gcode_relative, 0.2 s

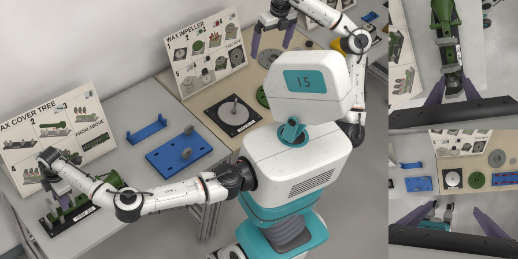R 435 -147 466, 0 0 -100, 0 -100 0, 128. L 357 706 112, 0 0 -100, -98 -22 0, 47. Base. Camera -619 803 1631, 54 -34 -77, -46 -89 7

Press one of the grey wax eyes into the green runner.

T2 G91 G1 X0.6 Y0.9 Z-3.5 A-0.2 B0.1 C0.0 S36.6
